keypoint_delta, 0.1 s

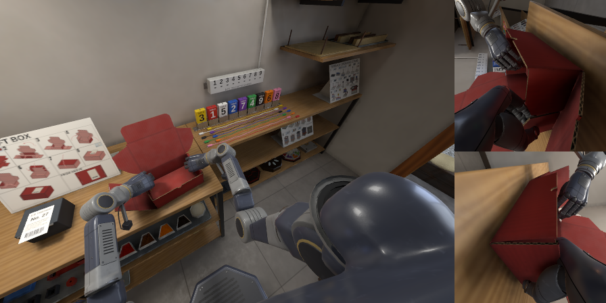R -179 632 498, -39 76 52, -86 -9 -51, 6, tips 11 35 124, 20 55 124, 4 57 125, -12 59 121, -28 60 109. L -370 594 372, -42 70 58, -82 -1 -58, 3, tips 15 -36 124, 22 -54 126, 3 -54 125, -12 -55 121, -28 -51 109. Base. Head -28 46. Camera 1475, 0 72 70, 100 0 0

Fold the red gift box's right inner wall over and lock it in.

R503525498487496499498497504t505511497i500499500m500499500r500499500l500499500 L505466494494501494510500506t500505500i499491500m500494500r500494501l500491500 B500500500
